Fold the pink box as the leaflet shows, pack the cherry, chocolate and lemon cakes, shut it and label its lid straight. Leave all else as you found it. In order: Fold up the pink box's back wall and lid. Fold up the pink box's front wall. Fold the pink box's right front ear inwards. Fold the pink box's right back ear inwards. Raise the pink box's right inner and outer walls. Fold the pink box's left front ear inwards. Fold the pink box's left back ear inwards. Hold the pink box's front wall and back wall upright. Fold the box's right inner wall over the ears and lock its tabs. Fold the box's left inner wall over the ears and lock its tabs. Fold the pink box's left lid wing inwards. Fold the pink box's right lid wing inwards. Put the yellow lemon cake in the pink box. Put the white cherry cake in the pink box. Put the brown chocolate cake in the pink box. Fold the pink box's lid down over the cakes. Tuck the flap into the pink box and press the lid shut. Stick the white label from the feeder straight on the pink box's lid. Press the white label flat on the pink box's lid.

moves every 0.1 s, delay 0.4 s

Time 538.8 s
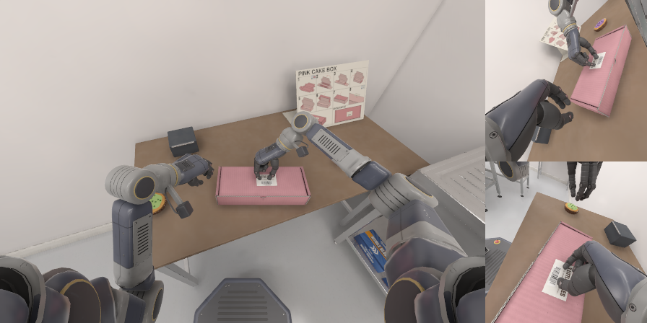C551 R521642349500597476400500499010t515529624i515564625m506544575r490540567l478539560e592597303 L469622333500597526436520426014t515461624i521433625m504432626r490460566l479461560e441638256 E500550

R500503509
R499506502
R500504499
hold
R500499498
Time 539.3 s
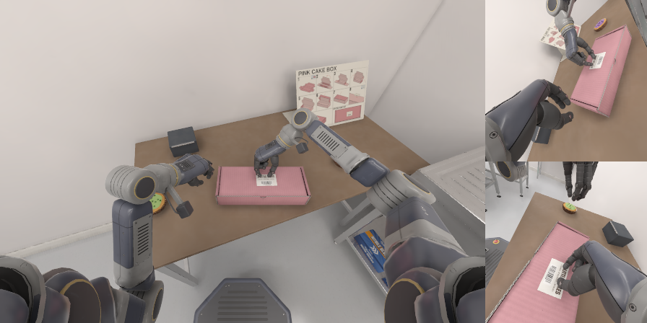C551 R521640352500597476400500500010t515529624i515564625m506544575r490540567l478539560e590595304 L470622333500597526436520426014t515461624i521433625m504432626r490460566l479461560e440638256 E500550

R501496499
R509495499
R517497498e509497496
R513503498e506499497
R504506499
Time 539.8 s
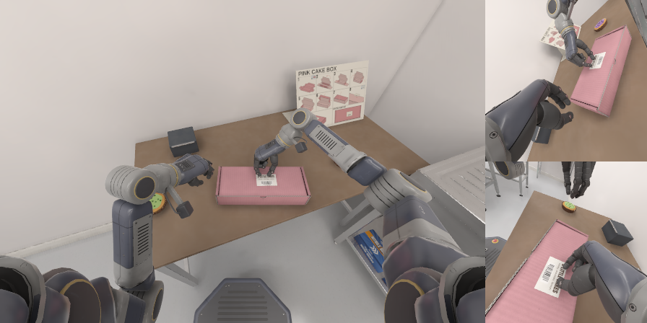C551 R521641353500597476400500499010t515529624i515564625m506544575r490540567l478539560e589595305 L470622333500597526436520426014t515461624i521433625m504432626r490460566l479461560e441638256 E500550

R500505499
R499502499
R499499499
R499496498
R500495491
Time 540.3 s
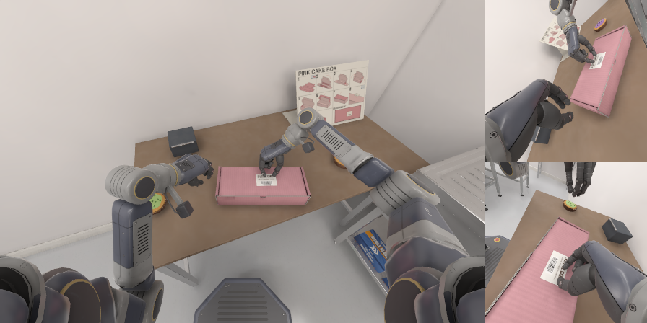C551 R526641353500597476400500500010t515529624i515564625m506544575r490540567l478539560e592595303 L469622333500597526436520426014t515461624i521433625m504432626r490460566l479461560e440638256 E500550

R500497485
R500503488
R500506496
R499505499
R499501499
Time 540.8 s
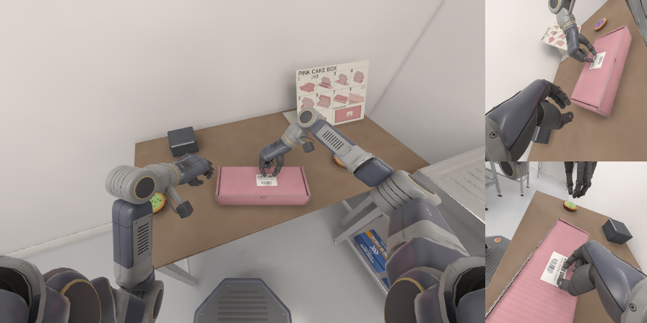C551 R526640351500597476400500499010t515529624i515564625m506544575r490540567l478539560e593595302 L470622333500597526436520426014t515461624i521433625m504432626r490460566l479461560e441638256 E500550

R499498499t499501500
R499495498
R499495492
R500498485e508501493
R500503488
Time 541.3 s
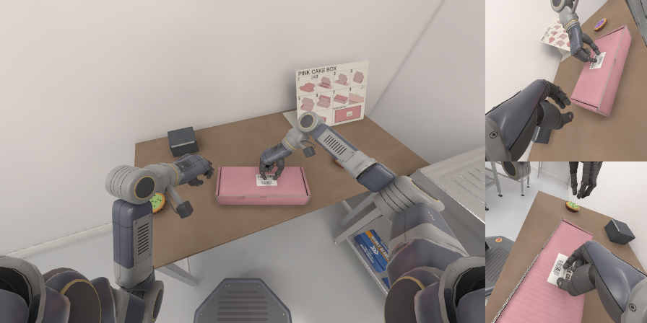C551 R526642349501597476400500500010t515529625i515564625m506544575r490540567l478539560e594597301 L470622333500597526436520426014t515461624i521433625m504432626r490460566l479461560e441638256 E500550

R500506496
hold
hold
R500498499
R500494499
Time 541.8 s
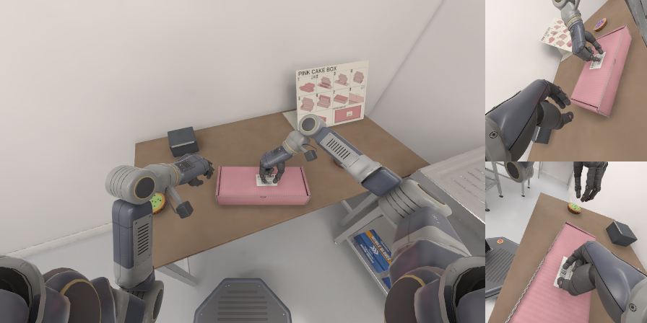C551 R526642345500597476400500499009t515530625i515564625m506544575r490540567l478539560e596597299 L469622333500597526436520426014t515461624i521433625m504432626r490460566l479461560e440638256 E500550

hold
hold
R500499499
hold
hold
hold
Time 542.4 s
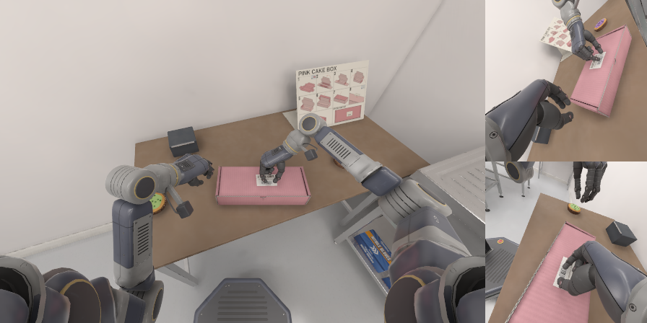C551 R526640345500597476400500500009t515530625i515564625m506544575r490540567l478539560e596597298 L470622333500597526436520426014t515461624i521433625m504432626r490460566l479461560e440638256 E500550

hold
L500500499
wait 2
R503486499t500496500i500504500 Lt500512500i503501501m503501500
R508473498501501500500t500487500i500512500 Lt500520500i503492501m503493500
R518470497503505500500t500480500i500520500 Lt500527500i503484500m502484500
R528474495505509499500t500475500i500525500e524492482 Lt500528500i501477500m500477500
R535481493506512498500t500473499i500526499e528495473 Lt500528500i500474500m500474500
R539488492507514498500t500478499i500520499e528500466 Lt500525498i500479499m500476499
R540490492508515498500t500485498i500513498e525503462
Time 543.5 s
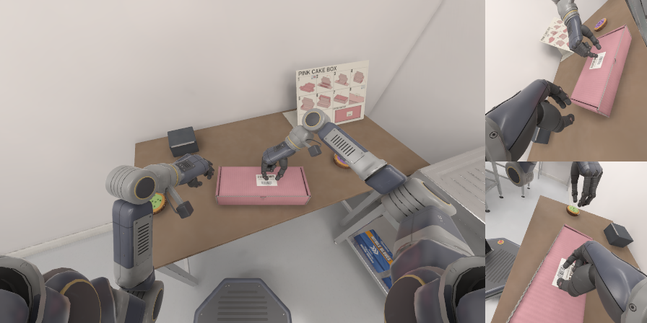C551 R528635345500597476400500500015t515526625i515568625m506544575r490540567l478539560e598595298 L470622333500597526436520426024t515471625i523432626m506432626r490460566l479461560e441638256 E500550

R540491493509515498500e521504461 Li500493498
R539491493508515498500e517504461
R536491493507514498500e513504464
R522494495505508499500e507502478
hold
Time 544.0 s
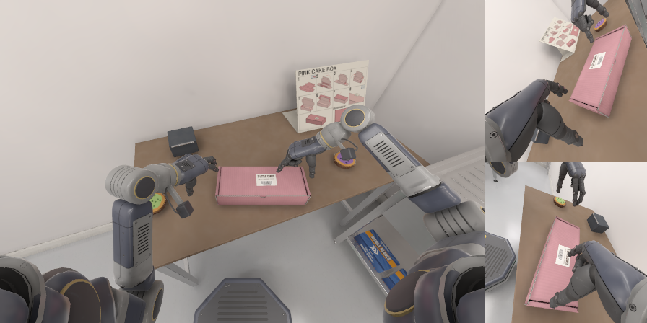C551 R547625343499599489403501524069t515490624i515603624m506544575r490540567l478539560e613594282 L470622333500597526436520426096t515510624i524398625m507396625r490460566l479461560e440638256 E500550

hold
hold
hold
hold
R500499498 L500499498
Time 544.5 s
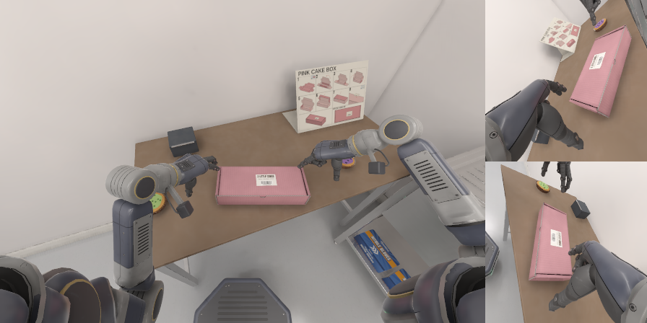C550 R562622341500600501409499542072t514488623i515605624m506544575r490540567l478539560e618596267 L469622333500597526436520426096t515512623i524394624m507394625r490460566l479461560e440638257 E500550

hold
hold
hold
hold
hold
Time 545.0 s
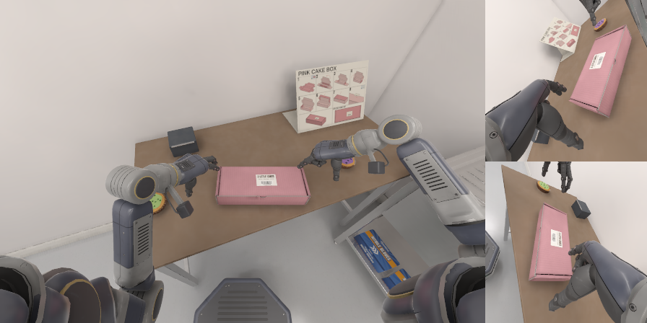C551 R562622341500600500409500542072t514488623i515605624m506544575r490540567l478539560e619596267 L470622333500597526436520426096t515512623i524394624m507394625r490460566l479461560e440638256 E500550

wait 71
R482508497499500498500
R465516495498500496500
R459518495498500495500
R459518495498500495500e490501522
R461519495498500495500e489500523
R466519495498500496500e488502521
R479519496499500498500
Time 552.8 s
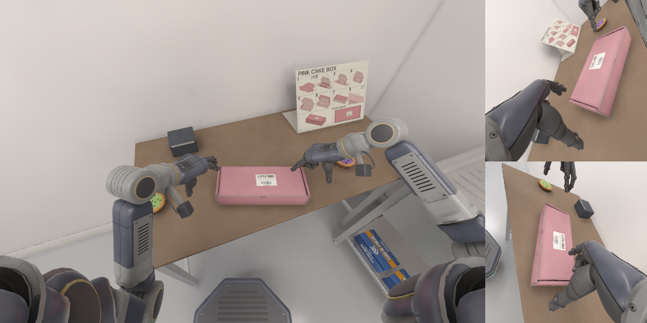C551 R555626340503600499409503542072t514487623i515605624m506544575r490540567l478539560e617597270 L470622333500597526436520426096t515512623i524394624m506394625r490460566l479461560e440638256 E500550

R492518498500500499500
R498515499
R500510499
hold
hold
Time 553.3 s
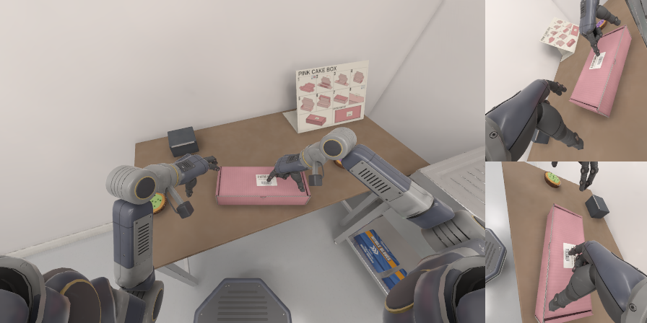C551 R537636337511599495410512541072t514488623i515605624m506544575r490540567l478539560e611598280 L470622333500597526436520426096t515512623i524394624m507394625r490460566l479461560e441638256 E500550

R500497499
R501494499
R506495499
R510498499
R508502499
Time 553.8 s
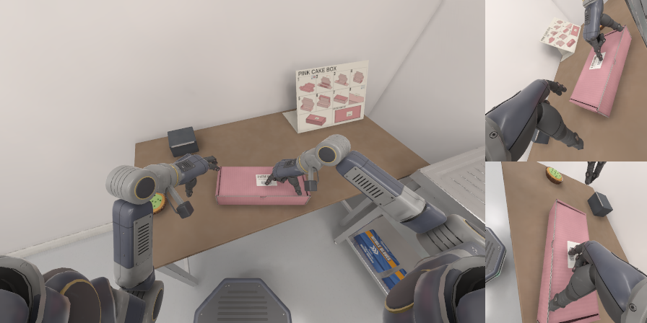C551 R536641337511599495410512541072t514488623i515605624m506544575r490540567l478539560e610601279 L470622333500597526436520426096t515512623i524394624m507394625r490460566l479461560e440638256 E500550

R503505499
R500504499
hold
R499497499
R501494500
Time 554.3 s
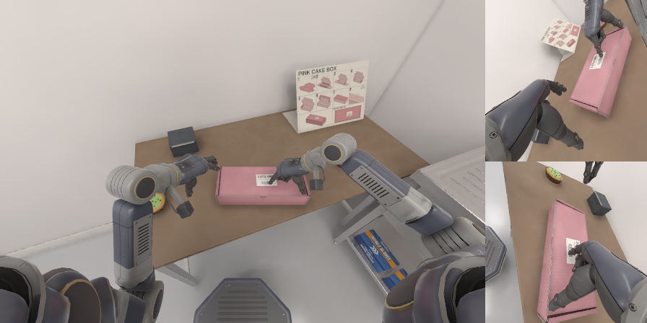C551 R540640337511599495410512541072t514488623i515605624m506544575r490540567l478539560e611601278 L470622333500597526436520426096t515512623i524394624m507394625r490460566l479461560e440638256 E500550

R508495501
R514498501
R510502501
R503505500
R500504499
